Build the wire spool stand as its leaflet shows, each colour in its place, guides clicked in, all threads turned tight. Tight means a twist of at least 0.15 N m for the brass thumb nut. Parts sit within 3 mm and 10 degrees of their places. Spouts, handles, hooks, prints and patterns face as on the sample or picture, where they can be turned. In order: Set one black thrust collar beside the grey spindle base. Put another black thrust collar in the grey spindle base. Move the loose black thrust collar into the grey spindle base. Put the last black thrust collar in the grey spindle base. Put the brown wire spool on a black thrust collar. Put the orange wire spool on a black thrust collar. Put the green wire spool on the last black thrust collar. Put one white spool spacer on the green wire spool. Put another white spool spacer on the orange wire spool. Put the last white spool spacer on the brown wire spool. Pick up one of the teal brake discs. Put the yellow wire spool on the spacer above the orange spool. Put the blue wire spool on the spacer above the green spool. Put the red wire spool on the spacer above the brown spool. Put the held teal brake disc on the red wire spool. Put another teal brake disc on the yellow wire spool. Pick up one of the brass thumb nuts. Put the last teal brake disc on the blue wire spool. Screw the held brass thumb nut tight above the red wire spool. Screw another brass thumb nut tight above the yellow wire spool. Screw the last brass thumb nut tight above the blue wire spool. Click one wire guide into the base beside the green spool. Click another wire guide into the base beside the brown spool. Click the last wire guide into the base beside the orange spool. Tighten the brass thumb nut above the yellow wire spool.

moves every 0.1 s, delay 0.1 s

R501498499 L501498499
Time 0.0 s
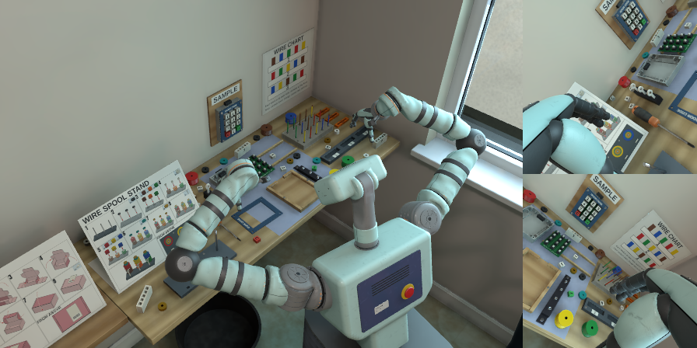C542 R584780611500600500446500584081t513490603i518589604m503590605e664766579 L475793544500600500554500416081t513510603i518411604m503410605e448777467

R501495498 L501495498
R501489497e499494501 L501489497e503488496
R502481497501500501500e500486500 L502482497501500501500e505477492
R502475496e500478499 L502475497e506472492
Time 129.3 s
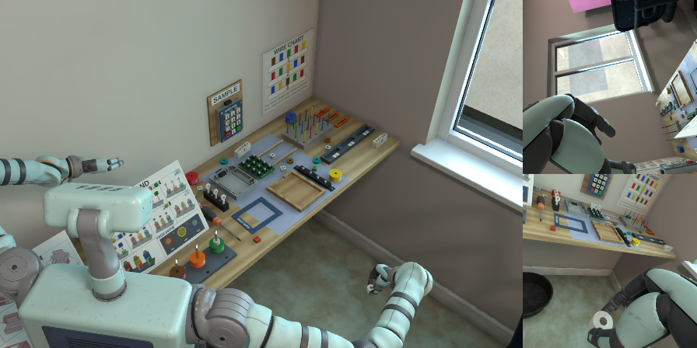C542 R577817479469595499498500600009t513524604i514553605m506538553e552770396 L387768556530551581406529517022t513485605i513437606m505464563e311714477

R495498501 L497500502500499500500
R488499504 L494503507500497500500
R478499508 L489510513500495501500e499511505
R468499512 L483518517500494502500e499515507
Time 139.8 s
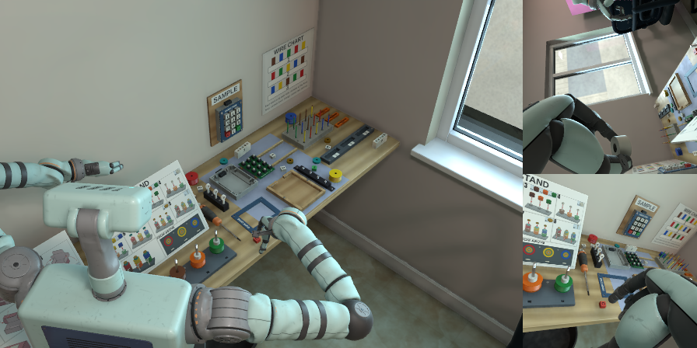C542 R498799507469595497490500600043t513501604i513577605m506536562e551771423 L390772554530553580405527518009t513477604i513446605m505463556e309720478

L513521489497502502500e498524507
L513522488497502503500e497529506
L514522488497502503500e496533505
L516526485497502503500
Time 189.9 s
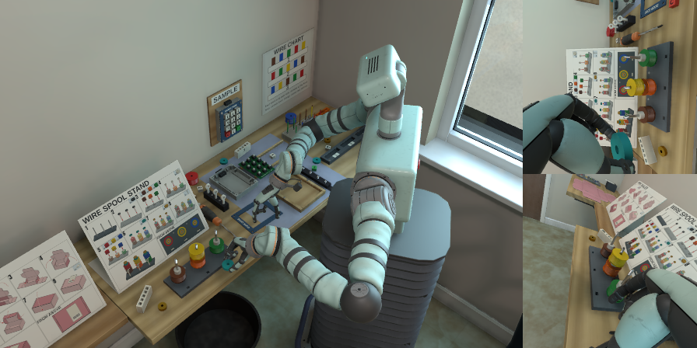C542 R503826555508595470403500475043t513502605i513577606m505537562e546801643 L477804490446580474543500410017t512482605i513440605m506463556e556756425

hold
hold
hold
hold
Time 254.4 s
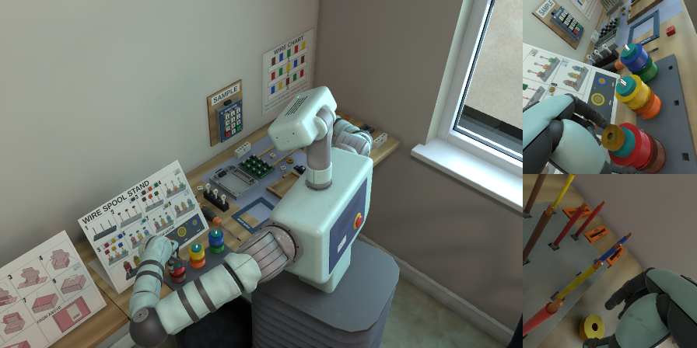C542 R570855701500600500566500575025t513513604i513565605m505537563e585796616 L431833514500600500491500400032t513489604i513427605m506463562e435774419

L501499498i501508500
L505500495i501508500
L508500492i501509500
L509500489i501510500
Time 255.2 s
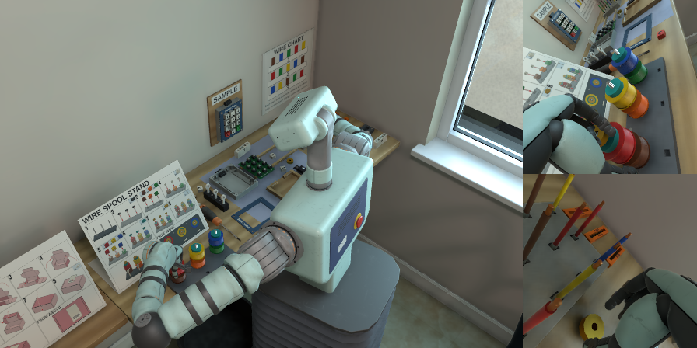C542 R570855701500600500566500575025t513513604i513565605m505537563e585796616 L434833507500600500490500400026t513489604i513439605m506463562e437772414

L487499495i499496500
L486499501i499494501
L488498505i500494501
L491499510i500493501
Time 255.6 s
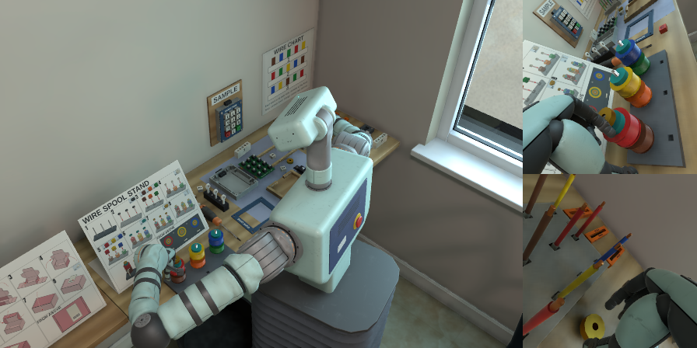C542 R570855701500600500566500575025t513513604i513565605m505537563e584796616 L428833507500600499490499400026t513489604i513438605m506463562e437771415

L496499513i500493500
L502499514i500491500
L508499513i500492500
L513498508i500494500
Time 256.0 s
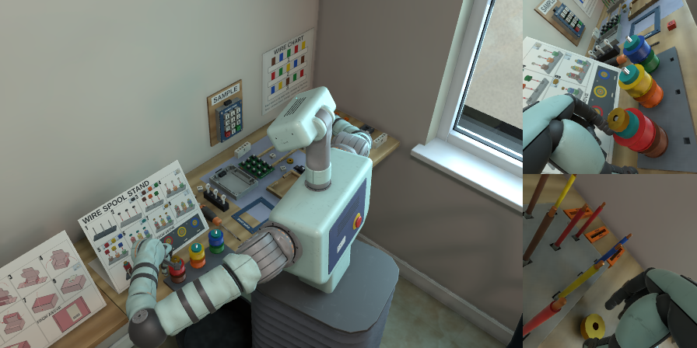C542 R569855701500600500566500575025t513513604i513565605m505537563e585796616 L427833512500600499491499400030t513489604i512430605m506463562e434774419

L515498502
L513499496i501501500
L511499493i501503500
L509499490i501505500
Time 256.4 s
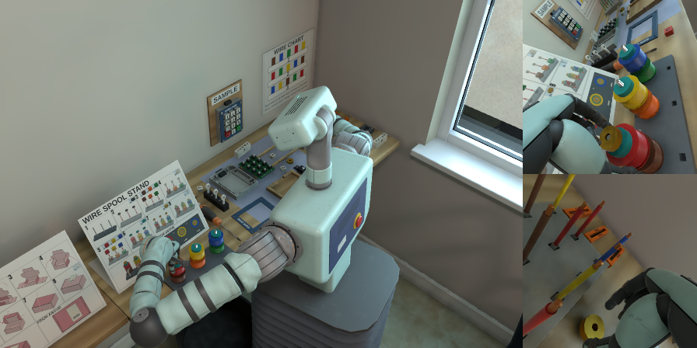C542 R570855701500600500566500575025t513513604i513565605m505537563e585796616 L433833512500600499490499400033t513489604i512425605m506463562e435774418

L506499488i501507500
L502499486i501509500
L497499484i500509500
L490499488i499507500
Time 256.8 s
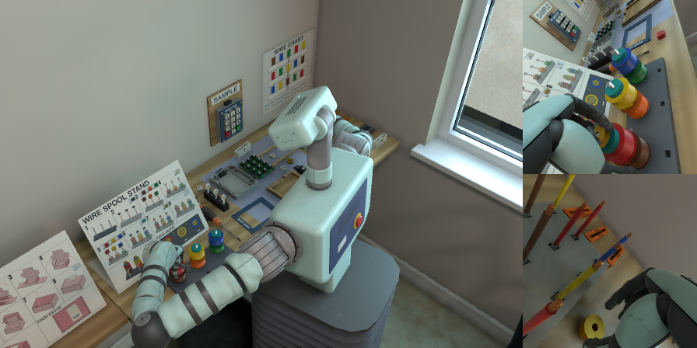C542 R570855701500600500566500575025t513513604i513565605m505537563e585796616 L434833507500600499490499400029t513489604i514433605m506463562e437771414

L486499494
L485499501i499499500
L487499506
L492499510i499495500
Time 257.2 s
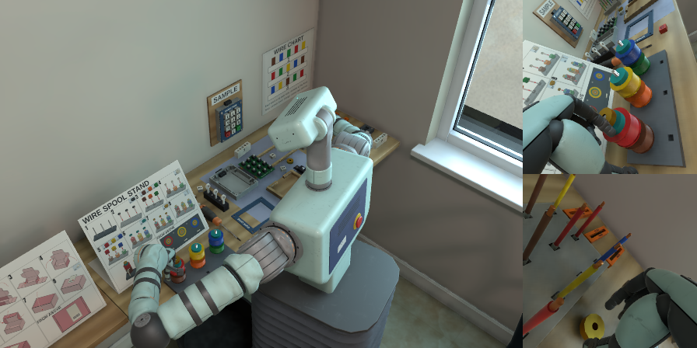C542 R570855701500600500566500575025t513513604i513565605m505537563e584796616 L428833507500600499490499400026t513489604i513438605m506463562e436771415

L496499513
L502499514i500492501
L508499512i500492501
L512498508
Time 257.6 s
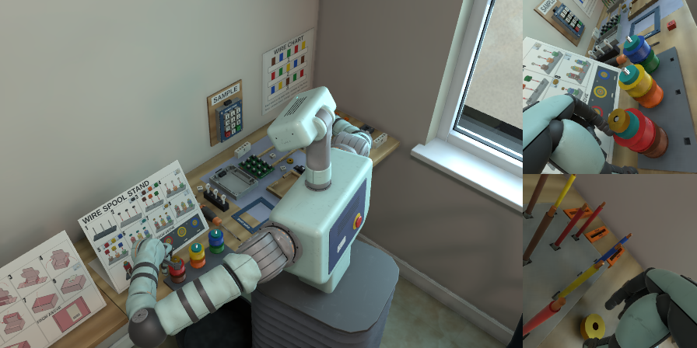C542 R570855701500600500566500575025t513513604i513565605m505537563e585796616 L427833512500600499491499400030t513489604i512431606m506463562e434773419

L514498502
L510499499
Li502503500
Li501504500
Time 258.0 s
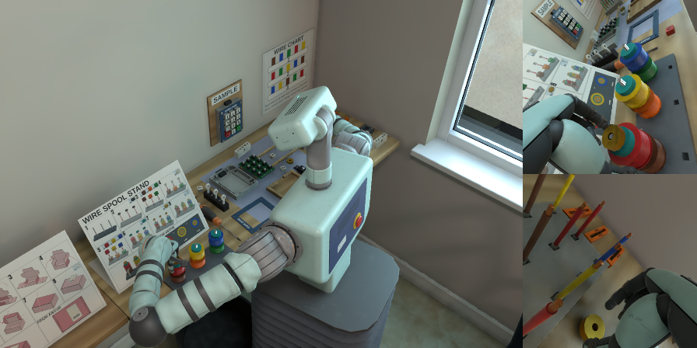C542 R570855701500600500566500575025t513513604i513565605m505537563e585796616 L431833514500600499490499400032t513489604i512427606m506463562e434774420

Li501506499
Li501507499
hold
L502499496i501507500
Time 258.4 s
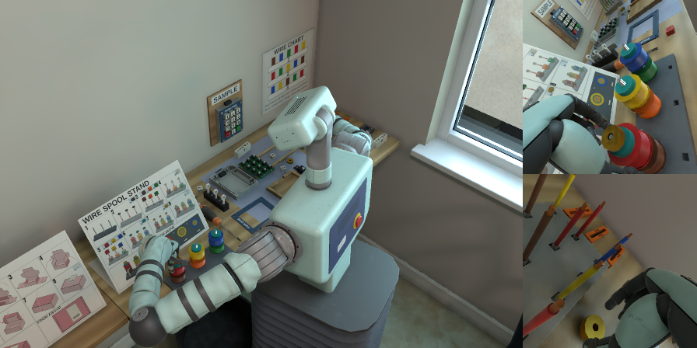C542 R570855701500600500566500575025t513513604i513565605m505537563e585796616 L431833514500600499490499400031t513489604i513428605m506463562e434774420

L506499494i500508500
L508499492i500509500
L507499490i500511500
L505499488i500512500
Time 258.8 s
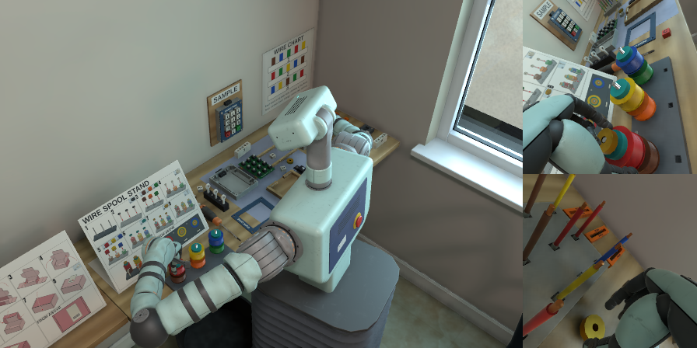C542 R570855701500600500566500575025t513513604i513565605m505537563e585796616 L434833512500600499490499400031t513489604i514429605m506463562e435774418

L501499486
L496499486i499508499
L492500488i499503500
L489499492i500497500
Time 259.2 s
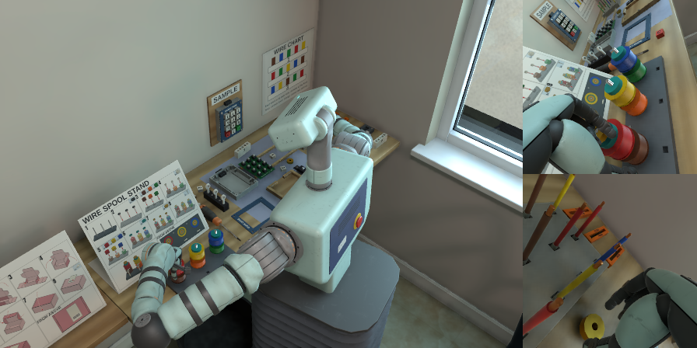C542 R570855701500600500566500575025t513513604i513565605m505537563e584796616 L433834506500600500490500400025t513489604i513440605m506463562e437771414

L488499498i500493500
L488498503i500494500
L490498507i500495500
L493499510i500494501
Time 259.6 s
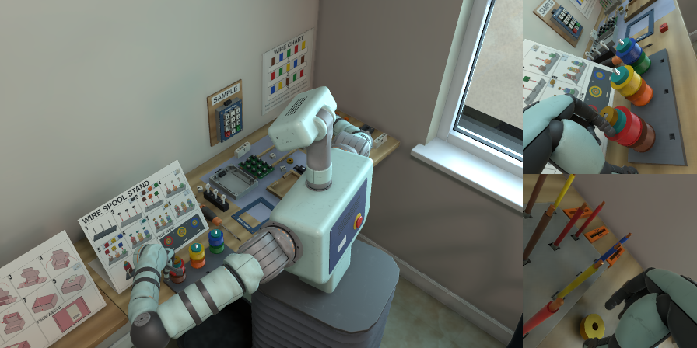C542 R570855701500600500566500575025t513513604i513565605m505537563e584796616 L427834507500600499490499400026t513489604i513437605m506463562e436771415

L498499512i499493501
L500499512i500492501
L498499508i500494500
L498499505500496500500i500496500
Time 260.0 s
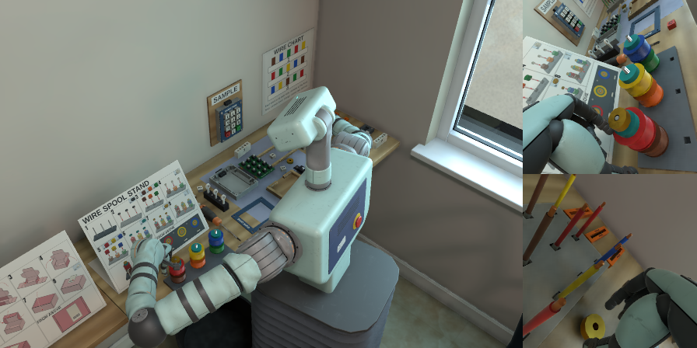C542 R570855701500600500566500575025t513513604i513565605m505537563e585796616 L426834512500600499490499400030t513489604i513430606m506463562e434773419

L502499505500489500500i500501500
L506499505500484501500t500495501i500503500
L509499506500482500500
L511499506500482500500t500496500i500504499
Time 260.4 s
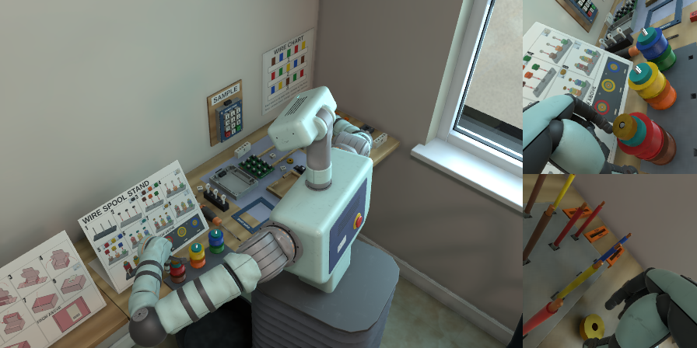C542 R570855701500600500566500575025t513513604i513565605m505537563e585796616 L428834515501600499512499401026t513486605i513432606m506463562e434775420

L512499506500482500500i500505500
L510498505501485500500t500501500i500502500
Lt500496500i501504500
Lt500499500i500502500
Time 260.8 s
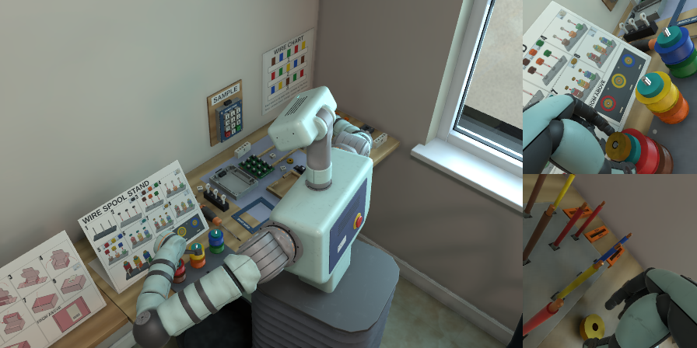C542 R570855701500600500566500575025t513513604i513565605m505537563e585796616 L431834517500600500532499405022t513484605i513436605m506463562e435780422

L501499499500500500500t500497499i500504499
Lt500501500i499500500
Li500499500
hold
L500499499
L500499500500492500500
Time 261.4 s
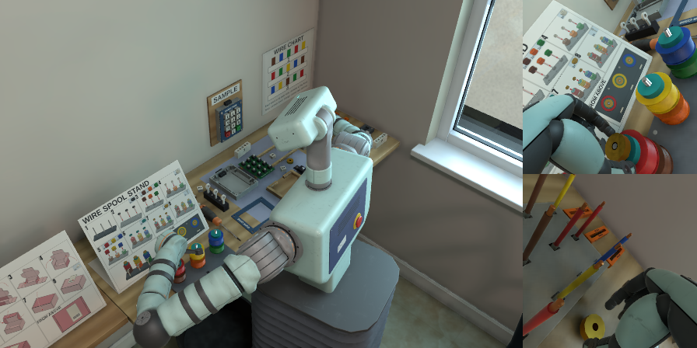C542 R570855701500600500566500575025t513513604i513565605m505537563e585796616 L431834517500600499532499405021t513484605i513437605m506463562e435780422

L500499500500475500500
L501499499500463500500
L501499499500460501500
L500499499500459501500
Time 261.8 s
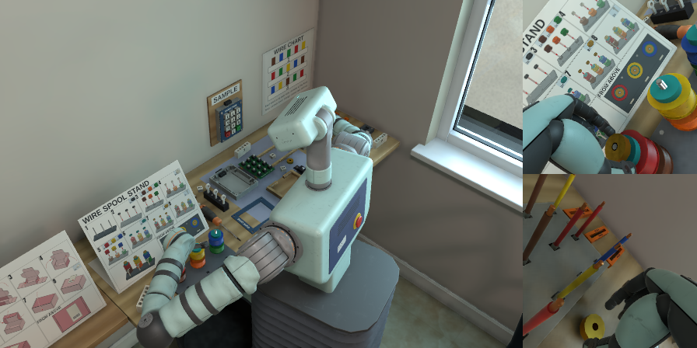C542 R570855701500600500566500575025t513513604i513565605m505537563e585796616 L431834517501600499566499425021t513484605i513437605m506463562e437789427

L500499499500458501500
L500499499500458501500
L500499499500458500500e515533538
L500498499500467501500
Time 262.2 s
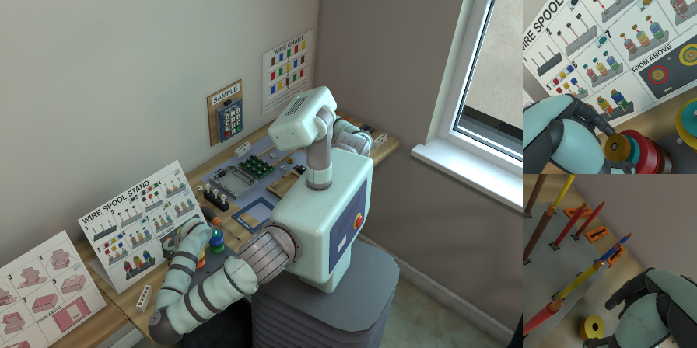C542 R570855701500600500566500575025t513513604i513565605m505537563e585796616 L431834517501600501598499479021t513484605i513437605m506463562e442803441

L500498499499484501500
hold
hold
Lt500495500i500504500
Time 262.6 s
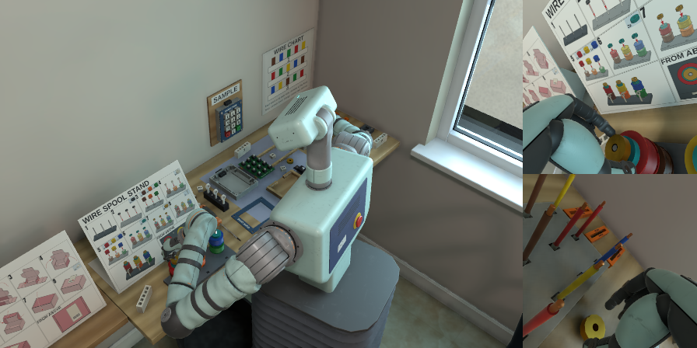C542 R570855701500600500566500575025t513513604i513565605m505537563e585796616 L431834517501600500600499501021t513484605i513437605m506463562e445807445

hold
Lt500495500i500504500
Lt499500500i500504500
Lt500501500i500504500
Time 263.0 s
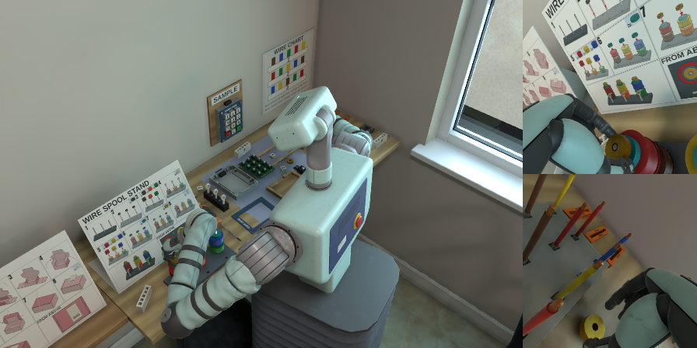C542 R570855701500600500566500575025t513513604i513565605m505537563e585796616 L431834517501600500600499501015t513480605i513441605m506463562e445807445

Lt500499500i500501500
Lt500494499i500503499
Lt501490498i501507498m500500498
Lt501488497i501510497m500500497
hold
L500499499500509500500i501510498m500500497
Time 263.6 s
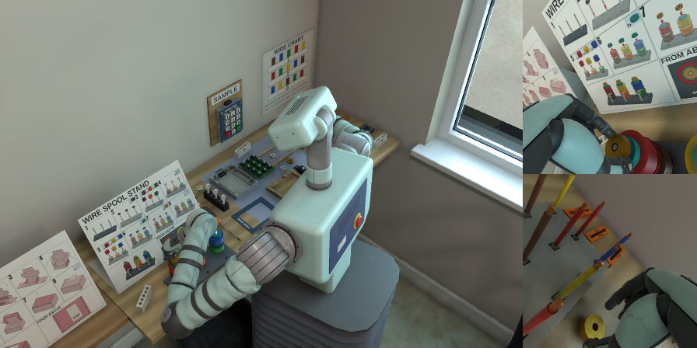C542 R570855701500600500566500575025t513513604i513565605m505537563e585796616 L431834517501600500600499501013t513479604i513443605m506463560e445807445

L500499498500527500500
L501499498500542500500m500500497
L500498499501548500500
L500498499501549499500
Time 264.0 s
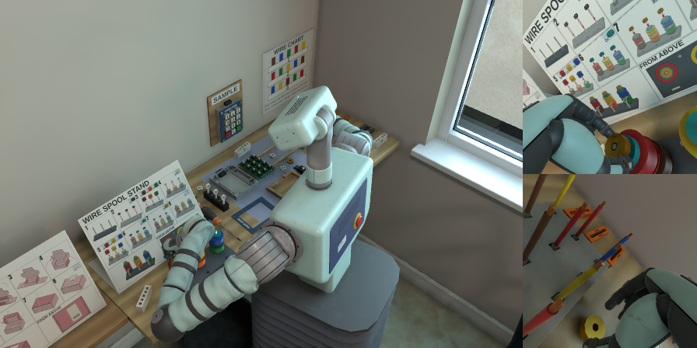C542 R570855701500600500566500575025t513513604i513565605m505537563e585796616 L431834517500600499590499457013t513478604i512443605m506463557e438794431

L500499499500549500500t500490498m500500498
L500499499501549500500
L501499498501548499500
L500498498501548499500m500499498
